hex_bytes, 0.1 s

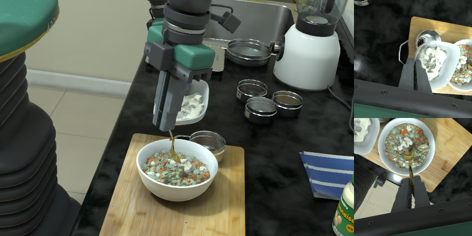R 18 433 707, -11 99 -5, 62 3 -78, 8. L 56 465 906, 28 95 -13, -20 -8 -98, 3. Camera 615, 5 52 86, 100 -9 0

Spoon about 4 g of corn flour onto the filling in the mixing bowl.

7798438488088BF77CFF883B7607EF79C7A3808FF8
